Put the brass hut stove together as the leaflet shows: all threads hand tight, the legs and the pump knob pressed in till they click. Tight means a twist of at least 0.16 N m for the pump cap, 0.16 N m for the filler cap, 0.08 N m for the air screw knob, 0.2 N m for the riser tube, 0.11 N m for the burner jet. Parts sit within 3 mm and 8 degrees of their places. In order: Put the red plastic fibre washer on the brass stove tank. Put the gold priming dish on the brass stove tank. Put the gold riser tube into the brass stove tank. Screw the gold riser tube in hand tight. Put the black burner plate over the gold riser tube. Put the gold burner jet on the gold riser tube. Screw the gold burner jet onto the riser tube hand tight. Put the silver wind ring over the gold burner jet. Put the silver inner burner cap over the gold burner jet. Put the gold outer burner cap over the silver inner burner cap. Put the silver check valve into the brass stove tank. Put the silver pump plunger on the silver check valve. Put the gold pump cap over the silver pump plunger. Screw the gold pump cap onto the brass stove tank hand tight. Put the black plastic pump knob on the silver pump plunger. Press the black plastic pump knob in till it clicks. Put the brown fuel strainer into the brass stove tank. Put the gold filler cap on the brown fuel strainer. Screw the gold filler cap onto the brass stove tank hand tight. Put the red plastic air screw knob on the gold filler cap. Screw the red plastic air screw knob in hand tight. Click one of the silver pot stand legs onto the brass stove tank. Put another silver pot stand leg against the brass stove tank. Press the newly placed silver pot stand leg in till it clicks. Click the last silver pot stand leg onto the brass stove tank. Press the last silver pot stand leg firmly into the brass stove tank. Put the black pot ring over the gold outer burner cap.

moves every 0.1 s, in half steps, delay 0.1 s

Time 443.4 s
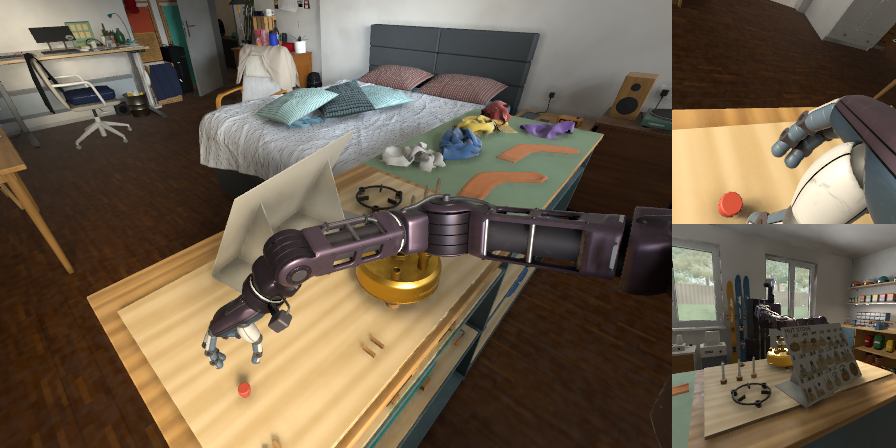C535 R460620326501598483400501499042t512512604i520567605m506567605r492534555l483532550e545580360

R504524498
hold
hold
hold
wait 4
R504512494t500503500i500498500m500498500e504500496
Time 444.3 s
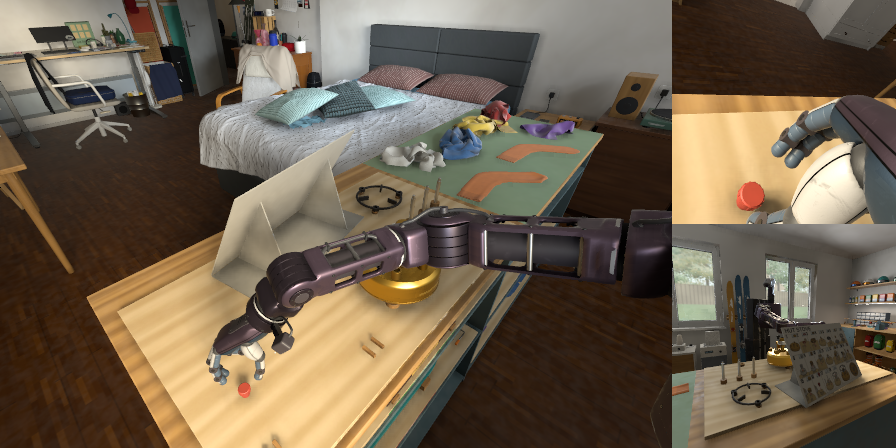C535 R460627325501598483400501500042t512512604i520567605m506567605r492534555l483532550e545584359

R505526490t501513498i499493499m499493498r500500499l500501499e504506494
R505534490t500505500i499497500m500497500r500499500l500501500
R504534496t501516497i499492499m500492498r500500499l500500499
R502520498t500496501i500501500m500501501r500500501l500500501
hold
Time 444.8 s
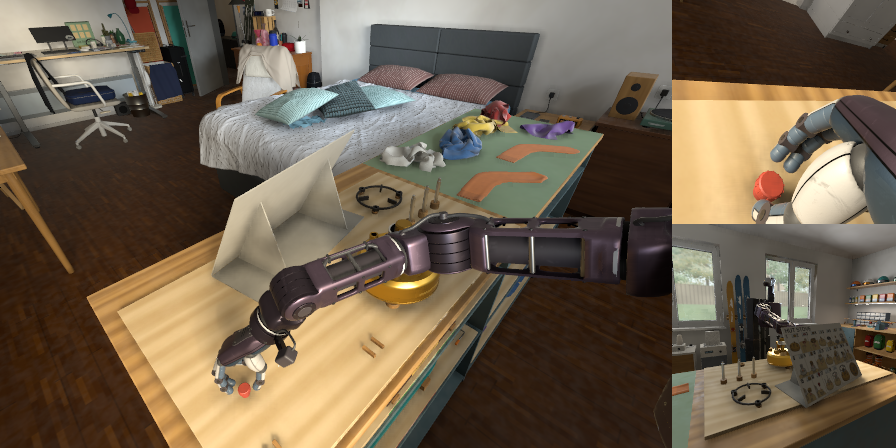C535 R461634324501598483400501500028t513521604i519561605m505561605r492534555l482533549e546586358

Rm500503501l500500501
hold
Rt500506500i500495500m500494500
Rt500512500i500489500m500488500
Ri500489500
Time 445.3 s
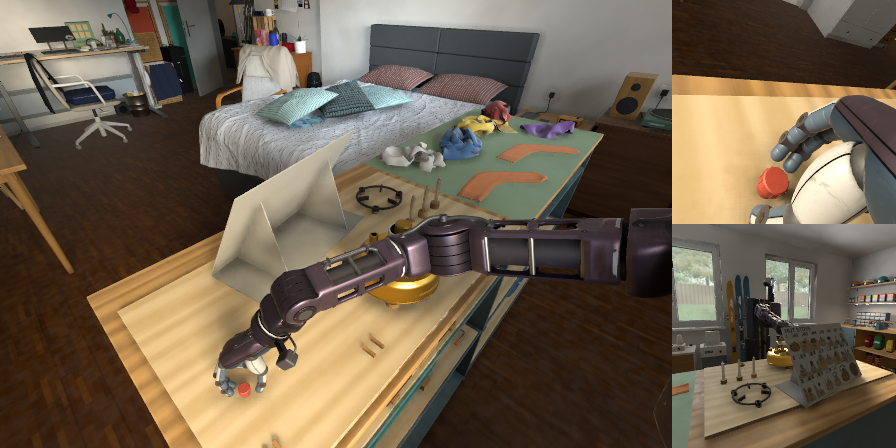C535 R461635324501598483400501500034t513516604i520562605m505562605r492534556l482533550e546587357

Rt500503499i500499500m500499499
Rt500508497i500499499m500498498r500500498l500500498
Rt501513495i499496498m500495497
R500496498t501513496i499494498m500493497r500500497l501500498
R500476498t501511497i499494498l501500498
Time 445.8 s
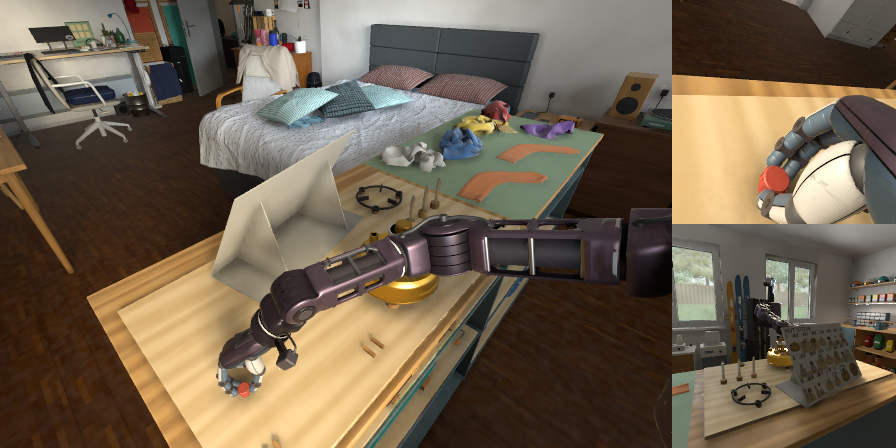C535 R461635324501598483400501500014t513527603i520555605m505554605r492534554l482533549e546587357

R504452498t501510497m499493498r500500498
R514422499500498500500r500500498l500500498
R526400504t501511497r500500498l500500498
R547394513500498500500
R568396519500496500500m500495498r500500498l500500498e539450563
